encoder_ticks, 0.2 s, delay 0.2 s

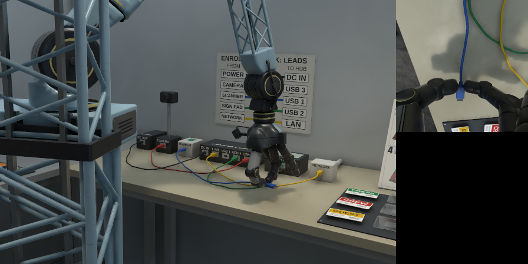R joints 50 38 -3 126 -3 13 -21, 369 -426 47, 0 -7 -100, 88 -47 3, 8, tips 0 -18 158, 30 125 157, 0 13 161, -30 121 160. Torso joints 547. Camera -802 -481 419, 96 21 -19, 21 -98 2
2622,2481,2017,3480,2011,2197,1805,8,0,-18,158,30,125,157,0,13,161,-30,121,160,547

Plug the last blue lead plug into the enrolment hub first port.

2599,2439,2079,3478,1940,2244,1704,0,0,1,146,30,125,157,0,-17,139,-30,122,160,547
